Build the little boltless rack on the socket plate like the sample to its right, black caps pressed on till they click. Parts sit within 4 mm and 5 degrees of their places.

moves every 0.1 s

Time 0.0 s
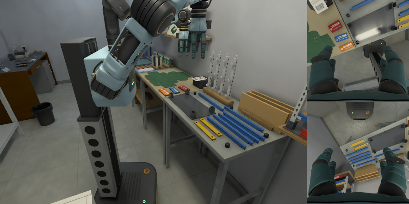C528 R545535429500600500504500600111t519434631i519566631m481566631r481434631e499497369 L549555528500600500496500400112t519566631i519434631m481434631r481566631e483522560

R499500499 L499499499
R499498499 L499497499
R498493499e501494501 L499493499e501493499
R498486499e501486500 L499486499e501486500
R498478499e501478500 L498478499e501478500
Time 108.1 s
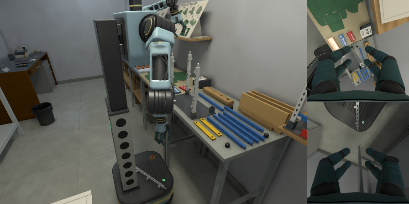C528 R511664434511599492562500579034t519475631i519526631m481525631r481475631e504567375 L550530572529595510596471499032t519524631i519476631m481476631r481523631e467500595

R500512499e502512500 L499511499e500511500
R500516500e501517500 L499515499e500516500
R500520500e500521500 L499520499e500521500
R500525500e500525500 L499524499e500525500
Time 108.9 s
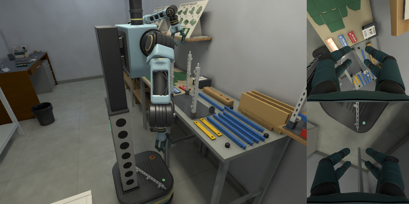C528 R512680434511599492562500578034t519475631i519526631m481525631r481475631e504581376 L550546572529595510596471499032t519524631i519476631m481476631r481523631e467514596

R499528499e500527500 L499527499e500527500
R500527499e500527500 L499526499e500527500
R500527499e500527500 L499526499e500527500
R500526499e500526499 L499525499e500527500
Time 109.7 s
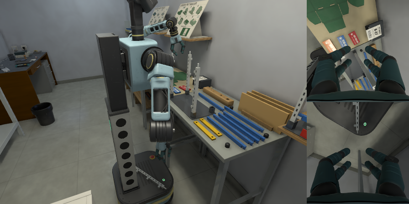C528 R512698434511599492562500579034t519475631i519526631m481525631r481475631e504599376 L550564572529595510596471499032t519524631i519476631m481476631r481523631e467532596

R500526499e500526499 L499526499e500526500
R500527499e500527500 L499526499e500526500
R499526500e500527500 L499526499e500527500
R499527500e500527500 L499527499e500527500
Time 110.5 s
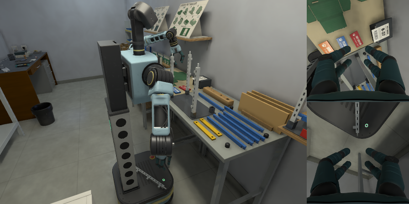C528 R512716434511599492562500579034t519475631i519526631m481525631r481475631e504617376 L550582572529595510596471499032t519524631i519476631m481476631r481523631e467550596

R500526500e500527499 L499525499e501527500
R500527500e500527500 L499526499e501527500
R499526500e500526499 L499526499e501526500
R499526499e500526500 L500526499e500526500
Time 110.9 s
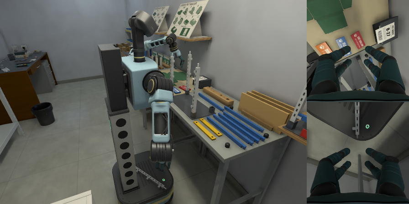C528 R512725434511599492562500579034t519475631i519526631m481525631r481475631e504626376 L550591572529595510596471499032t519524631i519476631m481476631r481523631e467559596

R499526500e500526500 L500526499e500526500
R500527499e500526500 L499526499e500526500
R500527500e500526500 L499526499e500526500
R500526500e500526500 L499525499e500526500
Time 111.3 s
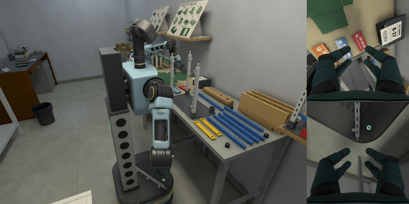C528 R512733434511599491562500579034t519475631i519526631m481525631r481475631e504635376 L550599572529595510596471499032t519524631i519476631m481476631r481523631e467567596

R500524500e500526499 L499524499e501526500
R500526500e500526499 L499525499e501527500
R500527499e500527500 L499526500e500527500
R499527499e500527500 L499526500e500527500
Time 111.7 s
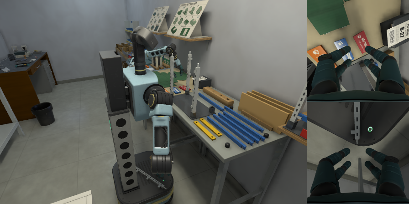C528 R512743434511599492562500579034t519475631i519526631m481525631r481475631e504644376 L550609572529595510596471499032t519524631i519476631m481476631r481523631e467576596

R499526500e500527500 L499526500e500527500
R499525500e500526499 L499525499e501526500
R500523500e501525498 L500523499e501525500
R500520499e501523497 L500519499e502523499
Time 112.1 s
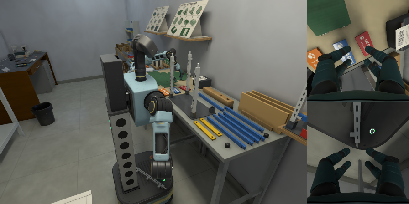C528 R511750434511599492562500579034t519475631i519526631m481525631r481475631e504652376 L550616572529595510596471499032t519524631i519476631m481476631r481523631e467585596

R500515499e501518497 L500514499e501518500
R500510500e500512498 L499509499e501512500
R500506500 L499505499
hold
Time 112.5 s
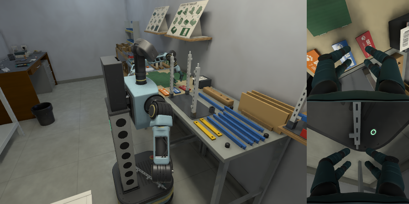C528 R512754434511599492562500579034t519475631i519526631m481525631r481475631e504657375 L550620572529595510596471499032t519524631i519476631m481476631r481523631e467590595

hold
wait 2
L499499499
L499496499
R499501500e500496504 L499492499e500492500
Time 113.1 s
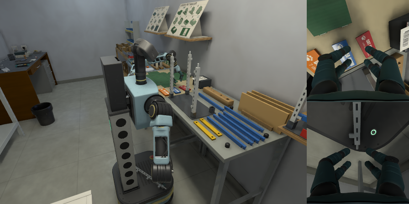C528 R512754434511599492562500579034t519475631i519526631m481525631r481475631e504657375 L550620572529595510596471499032t519524631i519476631m481476631r481523631e467590595

Re499492507 L499487500e500487500
Re498488509 L499483500e500482500
Re498486511 L499480499e500479500
Re498484512 L500477499e500476500
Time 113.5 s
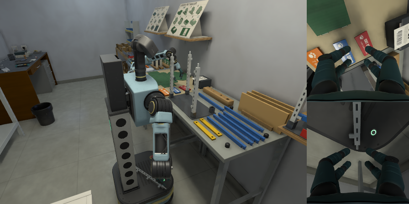C528 R511755434511599491562500578034t519475631i519526631m481525631r481475631e504654378 L550614572529595510596471499032t519524631i519476631m481476631r481523631e467585595

Re499484513 L500475499e500475500
Re499484514 L499475499e500475500
Re499484513 L499476499e500476500
Re499485513 L499479499e500479500
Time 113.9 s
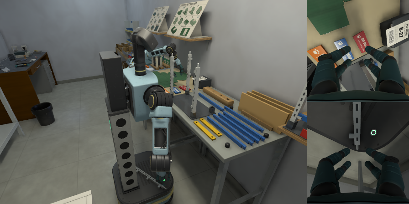C528 R511755434511599491562500579034t519475631i519526631m481525631r481475631e503649382 L550606572529595510596471499032t519524631i519476631m481476631r481523631e467577595

R500499499e499487511 L499482499e500482500
Re499490508 L499486499e500486500
L499490500
hold
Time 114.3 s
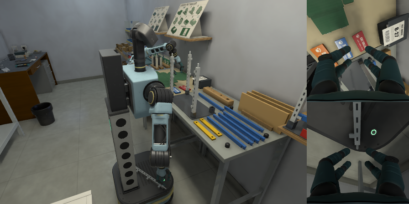C528 R512755434511599491562500579034t519475631i519526631m481525631r481475631e503645386 L550602572529595510596471499032t519524631i519476631m481476631r481523631e467572595

hold
hold
L500499499
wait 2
R500508500
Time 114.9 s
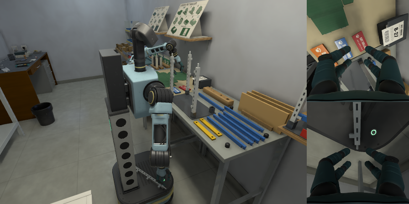C528 R512755434511599491562500579034t519475631i519526631m481525631r481475631e503645386 L550601572529595510596471499032t519524631i519476631m481476631r481523631e467571595

R500517499500501500500
R500526498
R500530498 L499499499
R500528499
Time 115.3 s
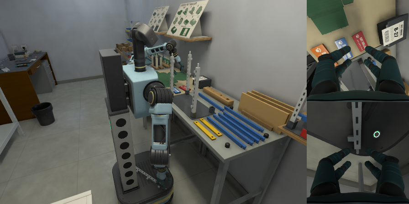C528 R512763433511599491563500578034t519475631i519526631m481525631r481475631e503648391 L550601572529595510596471499032t519524631i519476631m481476631r481523631e467571595

R500524499
R500519500
R500514499
R499509500
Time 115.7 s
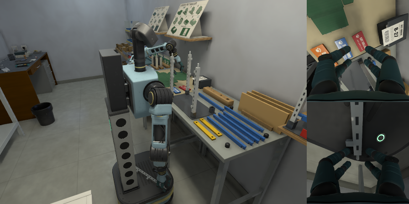C528 R512770433511599491563500578034t519475631i519526631m481525631r481475631e503650398 L550601572529595510596471499032t519524631i519476631m481476631r481523631e467571595

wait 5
R500500499
hold
hold
hold
Rt500506500i500495501m500494500r500506500
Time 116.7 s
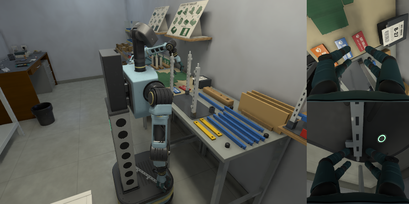C528 R512770433511599491563500578034t519475631i519526631m481525631r481475631e503650399 L550601572529595510596471499032t519524631i519476631m481476631r481523631e467571595

Rt500512500i500489501m500488500r500512500
Ri500489500m500488500r500512500
Rt500504499i500493498m500493498r500507498
Rt500514493i500477489m500477489r500522489
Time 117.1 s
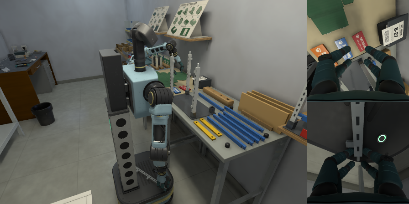C528 R512770433511599491563500578015t519485631i519517631m481514631r481485631e503650399 L550601572529595510596471499032t519524631i519476631m481476631r481523631e467571595

Rt500524486i500464477m500465477r500534477
Rt500530481i500458468m500461469r500539469
Rt500531480i500456465m500466470r500534471
Rt500531480i500455463m500465469r500535470
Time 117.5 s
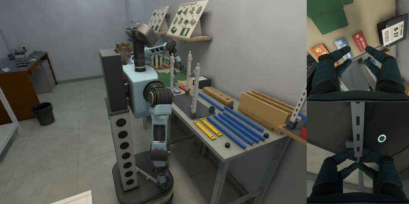C528 R512770433511599491563500578011t519487629i519515630m481505627r481495626e503650399 L550601572529595510596471499032t519524631i519476631m481476631r481523631e467571595

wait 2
Rt500517492i500473485m500480487r500520487
Rt500500499i500501500m500500499r500499500
Rt500498500i500502500m500502500r500498500
Rt500496500i500504500m500504500r500496500
Rt500491501i500508500m500511502r500490502
Rt500489501i500509500m500514503r500487503
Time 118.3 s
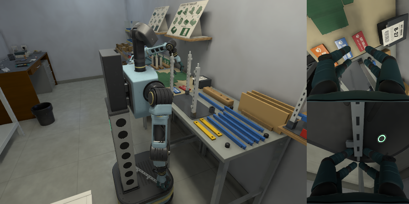C528 R512770433511599491563500578024t519480630i519521630m481512628r481488627e503650399 L550601572529595510596471499032t519524631i519476631m481476631r481523631e467571595

Rt500493501i500506500m500513503r500487503
Rt500497501i500502500m500510502r500490502
R500495500i500500501m500506502r500493502
R500486500m500504501
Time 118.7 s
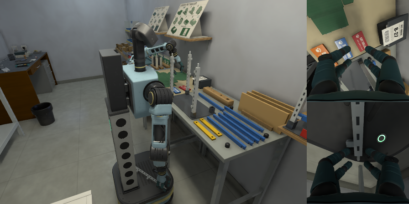C528 R512769433511599491563500578033t519475631i519525631m481523631r481477630e503650398 L550601572529595510596471499032t519524631i519476631m481476631r481523631e467571595

R500480500501493501500
R499479500501479504500
R497483501502465506500
R497488502502455507500
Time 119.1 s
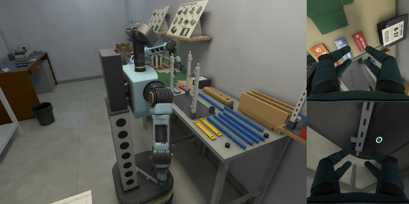C528 R511763434508600495541501591033t519475631i519525631m481525631r481476631e505648391 L550601572529595510596471499032t519524631i519476631m481476631r481523631e467571595

R496492502503450508500e530493490
R496495502503448508500e532494495
R496497502504447507500e532494498
R497498502505447506500
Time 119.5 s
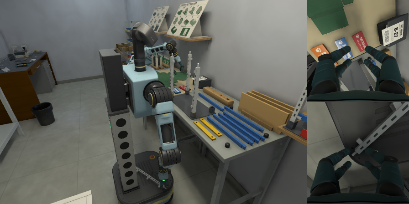C528 R510761435501600502482499598033t519475631i519525631m481525631r481476631e515646389 L550601572529595510596471499032t519524631i519476631m481476631r481523631e467571595

R497499501506446505500
R497499502507446505500
R497500502508447504500
R497500502509447503500
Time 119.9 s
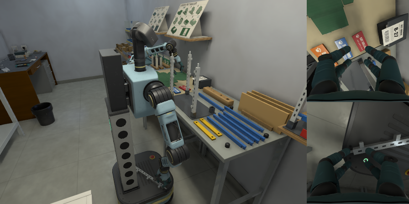C528 R509761436493599508428489569033t519475631i519525631m481525631r481476631e524644390 L550601572529595510596471499032t519524631i519476631m481476631r481523631e467571595

R497500502511447502500
R497500502512447501500
R497500502513447500500
R497500502514448499500
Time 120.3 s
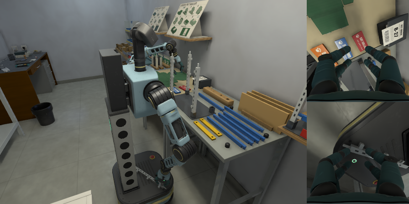C528 R507761437485598515402483513033t519475631i519525631m481525631r481475631e533642393 L550601572529595510596471499032t519524631i519476631m481476631r481523631e467571595

R497500502514448498500
R497501502515449497500
R497501502516450497500
R497502502516452497500
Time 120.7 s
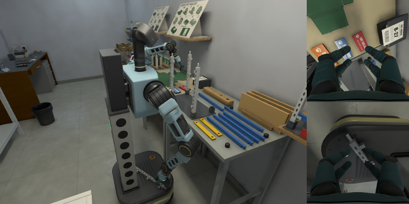C528 R506761438477595521412489454033t519475631i519525631m481525631r481475631e540641399 L550601572529595510596471499032t519524631i519476631m481476631r481523631e467571595

R498502501515457497500
R498501501512466498500
R499500500508477498500
hold
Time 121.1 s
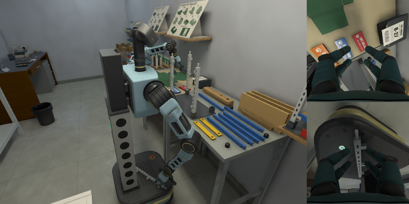C528 R506762439471593524435500424033t519475631i519525631m481525631r481475631e543641405 L550601572529595510596471499032t519524631i519476631m481476631r481523631e467571595

R499500500
hold
hold
R499505500
R499510500
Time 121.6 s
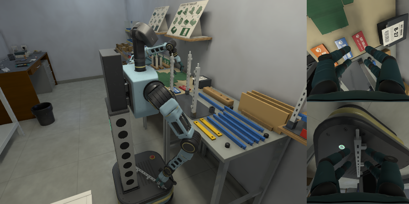C528 R505762439471593524437500422033t519475631i519525631m481525631r481475631e543641406 L550601572529595510596471499032t519524631i519476631m481476631r481523631e467571595

R499514500
R500516500
R500514500
R499512500
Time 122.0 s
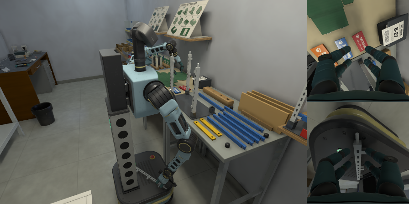C528 R505767439471593524437500423033t519475631i519525631m481525631r481475631e539644409 L550601572529595510596471499032t519524631i519476631m481476631r481523631e467571595

hold
hold
hold
hold
Rt500505500i500494500m500495500r500506500
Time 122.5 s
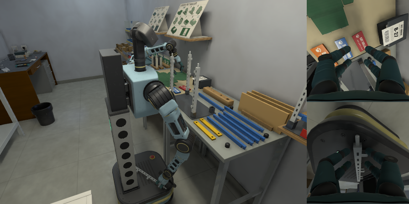C528 R505769439471593524437500423033t519475631i519525631m481525631r481475631e537645410 L550601572529595510596471499032t519524631i519476631m481476631r481523631e467571595

Rt500511500i500488500m500489500r500512500
Rt500511500m500489500
Rt500504499i500493498m500493498r500506498
Rt500508497i500486494m500486495r500514495
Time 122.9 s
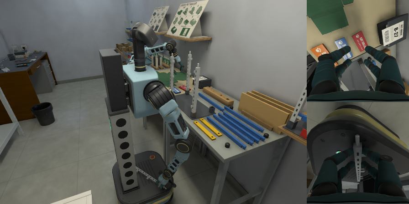C528 R505769439471593524437500423015t519484631i519516632m481515631r481486631e537645410 L550601572529595510596471499032t519524631i519476631m481476631r481523631e467571595

Rt500514494i500478489m500480490r500520490
R501500499t500515494i500478490m500481491r500519491
R505499496t500515494i500477489m500486493r500514493
R509498492
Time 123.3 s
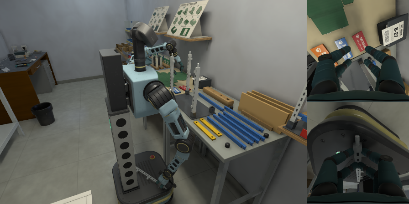C528 R505769439471593524437500423012t519486630i519514630m481506627r481495627e537645410 L550601572529595510596471499032t519524631i519476631m481476631r481523631e467571595

R515498488
R518499485
R521500483
R522500482
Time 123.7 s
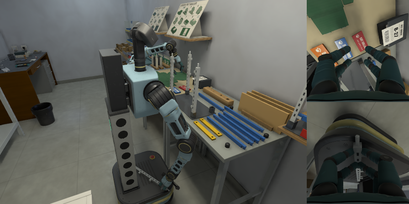C528 R511769434471593524437500423012t519486630i519514630m481506627r481495627e539643408 L550601572529595510596471499032t519524631i519476631m481476631r481523631e467571595

R522500482
R522500482
R520500483
R518499485
